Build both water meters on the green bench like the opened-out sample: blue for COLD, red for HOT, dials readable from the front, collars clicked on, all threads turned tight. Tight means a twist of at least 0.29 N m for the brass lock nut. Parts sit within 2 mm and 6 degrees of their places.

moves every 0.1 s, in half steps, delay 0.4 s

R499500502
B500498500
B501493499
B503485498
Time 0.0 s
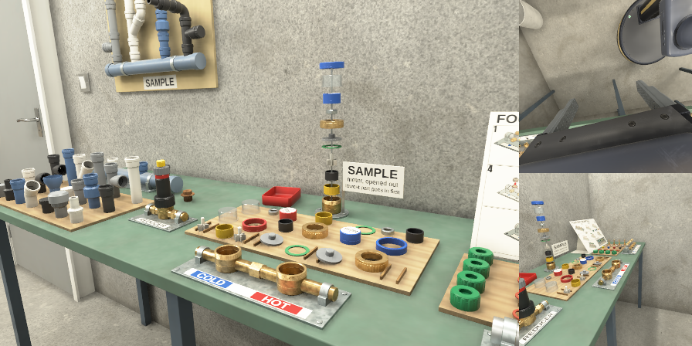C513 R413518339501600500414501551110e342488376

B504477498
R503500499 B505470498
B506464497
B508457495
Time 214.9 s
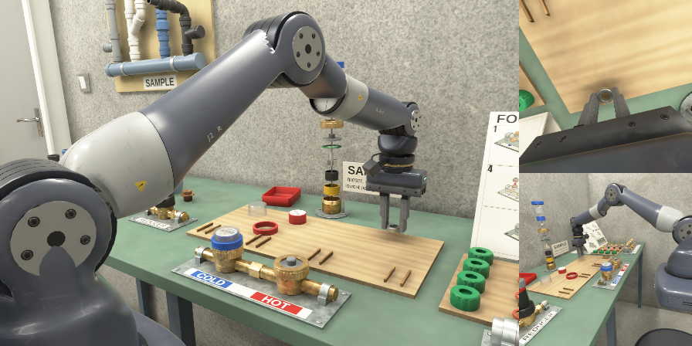C513 R567574435500600500420500560027e507483386

R390478412
R395480417
R399482422
R405484427
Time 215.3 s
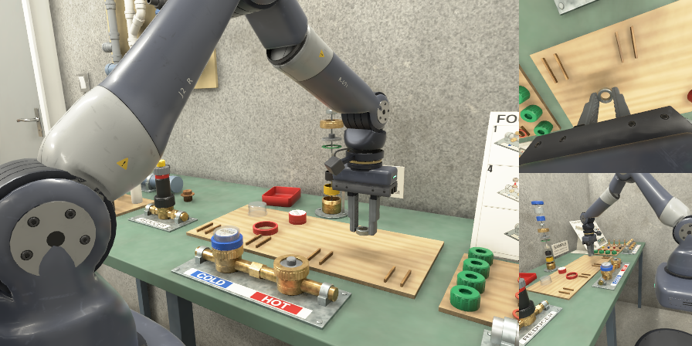C513 R546569419501600500420500560027e493460375

R427490441
R449498459
R475504480
R489506492
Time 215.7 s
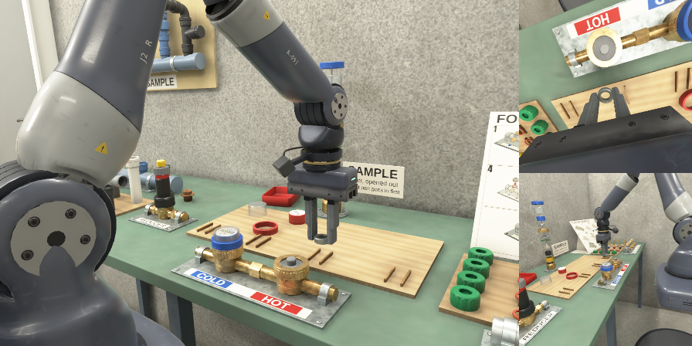C513 R523565401501600500420500560027e477446362

hold
R500502500
hold
hold
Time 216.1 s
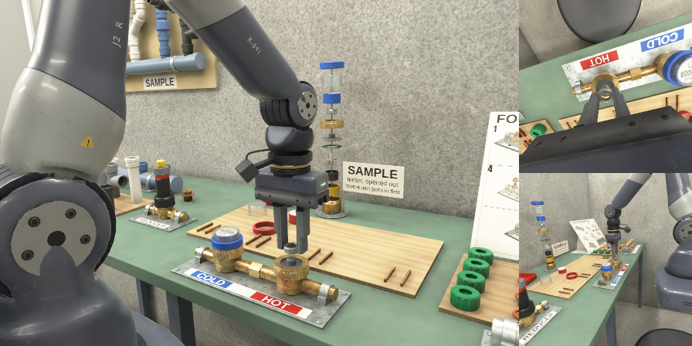C513 R511564392500600500420500560027e469442356

hold
hold
hold
R501500498
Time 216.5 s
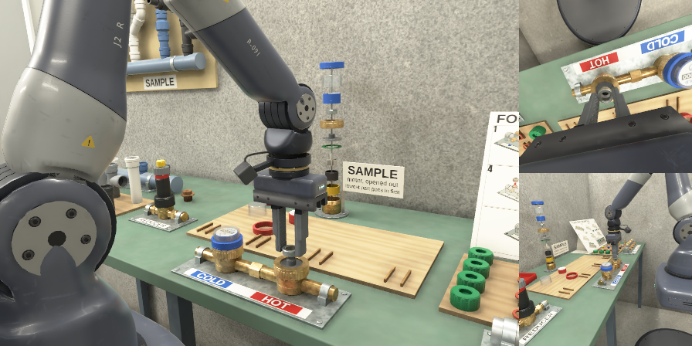C513 R510565392500600500420500560027e469442356

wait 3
R500506500
R500514500
R500514500
R500510500
R500508500
R500510500
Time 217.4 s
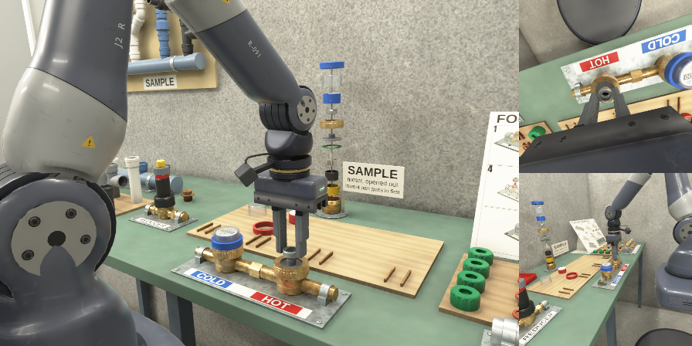C513 R511566392500600500420500560027e470442356

hold
hold
hold
R500500500502500501510
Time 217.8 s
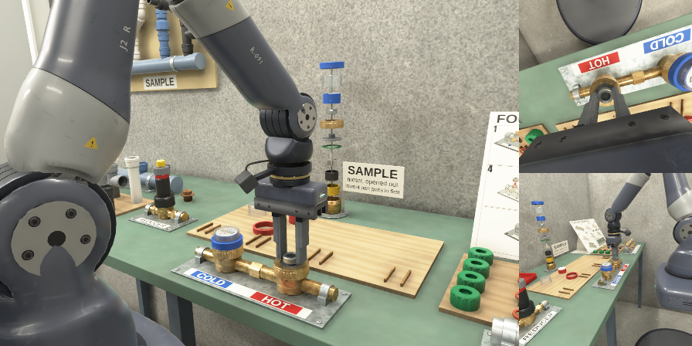C513 R510568392500600499420500560027e471443358

R500500500502500501509
hold
hold
hold
hold
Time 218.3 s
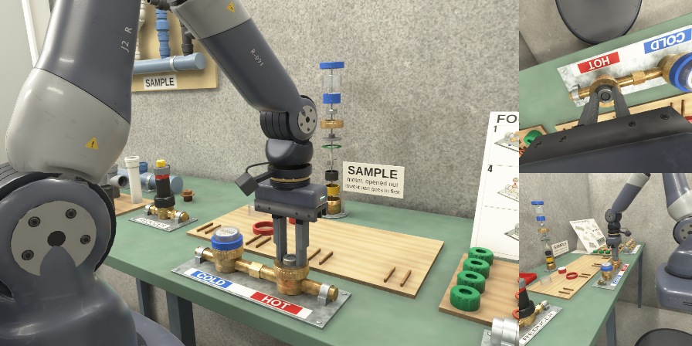C513 R510569392499600500420500560027e472443358

R501494507500500500522
R503484520
R508484549501494498500
R513492586501486498500
